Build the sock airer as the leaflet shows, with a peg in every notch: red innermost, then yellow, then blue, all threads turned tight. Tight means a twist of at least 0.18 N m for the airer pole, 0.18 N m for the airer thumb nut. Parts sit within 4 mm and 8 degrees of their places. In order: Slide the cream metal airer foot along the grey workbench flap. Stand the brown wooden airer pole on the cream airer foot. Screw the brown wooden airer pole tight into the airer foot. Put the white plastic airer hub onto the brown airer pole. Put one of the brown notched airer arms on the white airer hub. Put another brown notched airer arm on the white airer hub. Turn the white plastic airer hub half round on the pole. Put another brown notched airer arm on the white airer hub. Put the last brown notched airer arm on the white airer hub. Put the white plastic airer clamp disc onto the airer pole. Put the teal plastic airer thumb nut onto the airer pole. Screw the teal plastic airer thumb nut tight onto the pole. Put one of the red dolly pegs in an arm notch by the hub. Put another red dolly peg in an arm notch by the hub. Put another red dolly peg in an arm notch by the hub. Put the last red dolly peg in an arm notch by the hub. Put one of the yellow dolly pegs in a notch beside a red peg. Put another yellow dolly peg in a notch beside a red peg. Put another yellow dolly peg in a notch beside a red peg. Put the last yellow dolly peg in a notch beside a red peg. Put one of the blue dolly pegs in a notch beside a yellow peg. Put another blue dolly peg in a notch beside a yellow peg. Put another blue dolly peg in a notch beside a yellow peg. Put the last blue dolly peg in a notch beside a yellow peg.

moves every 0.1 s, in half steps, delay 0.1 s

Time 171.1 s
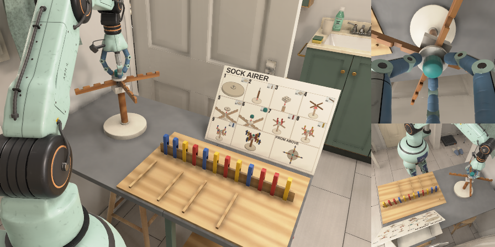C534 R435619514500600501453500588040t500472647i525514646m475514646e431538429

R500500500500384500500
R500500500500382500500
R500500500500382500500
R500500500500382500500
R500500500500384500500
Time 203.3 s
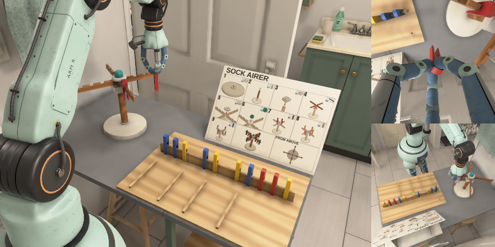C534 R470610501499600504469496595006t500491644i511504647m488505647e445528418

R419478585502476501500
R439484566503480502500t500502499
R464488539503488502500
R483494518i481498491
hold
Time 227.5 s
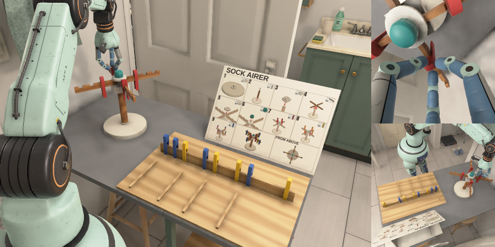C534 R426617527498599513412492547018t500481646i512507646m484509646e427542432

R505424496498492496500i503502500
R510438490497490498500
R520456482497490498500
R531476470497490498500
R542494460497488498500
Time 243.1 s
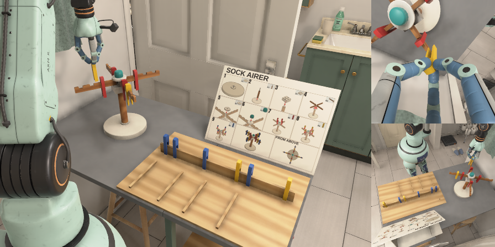C534 R416601498498600505446503416006t500488647i507504646m489507647e425520410

R482514511
Rt499513493i494497496
hold
R500500500
hold
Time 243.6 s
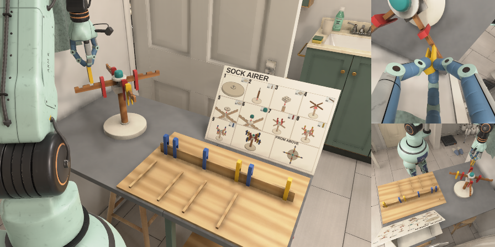C534 R413604500497600506448504415006t500487647i507504646m489507647e423522412

R500502500
R500504500
R500510500t499513493i495497497m513485489
R500516500
R500520500
R500524500
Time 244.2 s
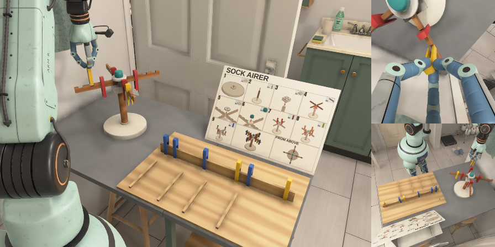C534 R413606500497600506448504415006t500487647i508504646m490507647e423522413

R500532500
R500542500
R500546500
R501546498t499514493i495498498m513485490
R500532500
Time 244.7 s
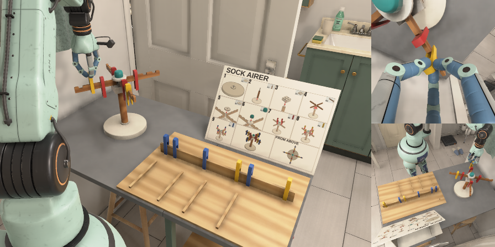C534 R413616500497600506448503415006t500487647i508504646m490507647e423524415

R500518500
R500508500
hold
hold
hold
hold
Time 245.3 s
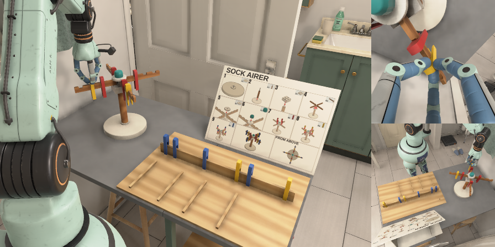C534 R413621500497600506448504415007t500487647i508504646m490507647e422525416

R500502500t499507497i498499499m507492496
Rt500499500i499500500m501500500
R500494500t500498500i502501500m498501500
R501482498t500496500i504502500m496502500
R502462497499502502500t500492499i510506500m492504499
R508448493497508501500t500492499
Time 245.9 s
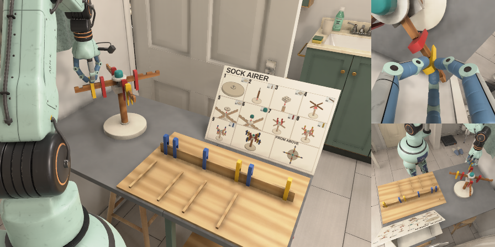C534 R413618500497600506448503415013t500484647i510506646m487509647e423524416

R526454483498522499500t500496499m495502499
R549472468498536499500t500499500m498500500
R575496451497548501500t500501500m500499500
R595516440496556502500
R603526435497560501500
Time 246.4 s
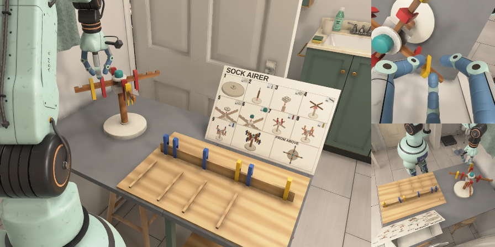C534 R426611492498600505424502435027t500478646i518510646m481511647e427519408

R606528432497562501500
R605528431497562501500
R607530430496564500500
R606530432496562500500
R605530434497562498500
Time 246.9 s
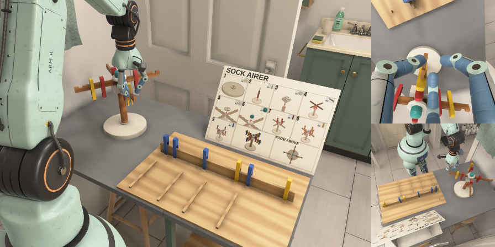C534 R455619473498600503401499489027t500479646i518511646m482511647e436513398

R607530430497564498500
R606528432498562499500
R606530432498562499500
R606530432498564499500
R607530430498564499500
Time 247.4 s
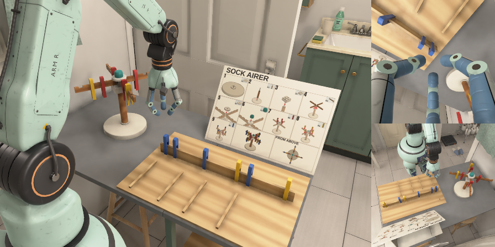C534 R485627455499600502412498547027t500479646i518511646m481511647e445513394

R607530430497564498500
R609530431497564498500
R608530433498564499500
R605530434498562499500
R609530431498564499500
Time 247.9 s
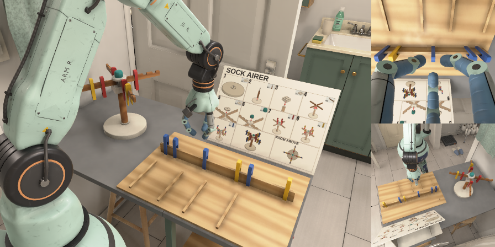C534 R514635436500600501454499589027t500479646i518511646m481511647e460517393

R609530431498564499500
R606530432498564499500
R608530433499564497500
R608530433499562497500
R603528435498560499500
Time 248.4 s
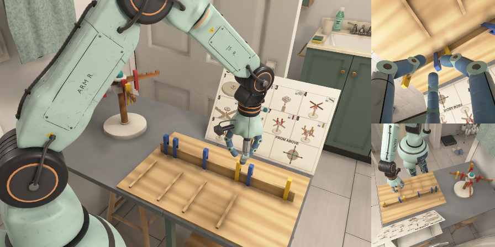C534 R544643418500600501513499599027t500479646i518511646m481511647e479526390

R594526441498556499500
R572520456499542497500
R543512474499524497500
R519506488499512497500
R505502499
